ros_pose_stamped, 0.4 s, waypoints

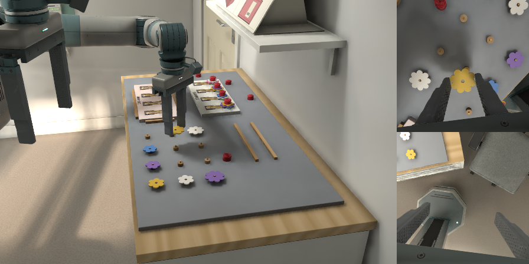R 396 -195 311, 0 0 -100, 0 -100 0, 128. L 523 246 82, 0 0 -100, -42 -91 0, 49. Base. Camera 753 -792 616, -14 88 -46, 99 15 -1
right_pose: {position: {x: 0.3961, y: -0.1953, z: 0.3113}, orientation: {x: -1.000, y: 0.000, z: 0.001, w: 0.000}}
right_gripper: {position: 0.1280}
left_pose: {position: {x: 0.5228, y: 0.2460, z: 0.0815}, orientation: {x: 0.976, y: -0.216, z: 0.002, w: 0.001}}
left_gripper: {position: 0.0485}
base: {forward: 0.0000, left: 0.0000, turn_left: 0.000}

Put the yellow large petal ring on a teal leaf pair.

right_pose: {position: {x: 0.3963, y: -0.1951, z: 0.3113}, orientation: {x: -1.000, y: 0.000, z: 0.001, w: 0.000}}
left_pose: {position: {x: 0.4686, y: 0.4044, z: 0.0814}, orientation: {x: 0.991, y: -0.135, z: -0.001, w: 0.000}}
left_gripper: {position: 0.0449}
base: {forward: -0.0001, left: -0.0001, turn_left: 0.000}
